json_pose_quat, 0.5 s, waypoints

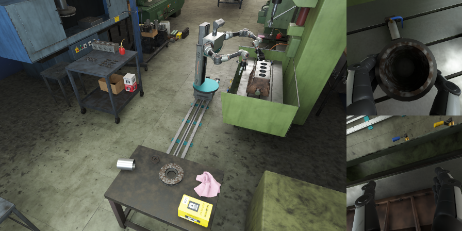R 607 -290 184, 0 0 -100, 0 100 0, 126, tips 0 -75 145, 23 74 147, 0 74 147, -23 74 147. L 696 294 167, 56 -5 -83, -14 -99 -4, 93, tips 0 59 144, 23 -48 147, 0 -52 147, -23 -48 146. Base. Camera 1208 -2751 1453, -43 63 -64, 83 56 -1
{"right": {"position": [0.607, -0.290, 0.184], "rotation": [0.000, 0.000, -1.000, 0.000], "gripper": 0.126, "thumb": [0.000, -0.075, 0.145], "index": [0.023, 0.074, 0.147], "middle": [0.000, 0.074, 0.147], "ring": [-0.023, 0.074, 0.147]}, "left": {"position": [0.696, 0.294, 0.167], "rotation": [0.003, 0.953, -0.075, 0.294], "gripper": 0.093, "thumb": [0.000, 0.059, 0.144], "index": [0.023, -0.048, 0.147], "middle": [0.000, -0.052, 0.147], "ring": [-0.023, -0.048, 0.146]}, "base": [0.000, 0.000, 0.000]}

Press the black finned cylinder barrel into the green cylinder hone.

{"left": {"position": [0.691, 0.295, 0.178], "rotation": [0.007, 0.953, -0.074, 0.293], "gripper": 0.125, "thumb": [0.000, 0.074, 0.145], "index": [0.023, -0.070, 0.147], "middle": [0.000, -0.072, 0.147], "ring": [-0.023, -0.066, 0.147]}, "base": [0.000, 0.000, -0.001]}
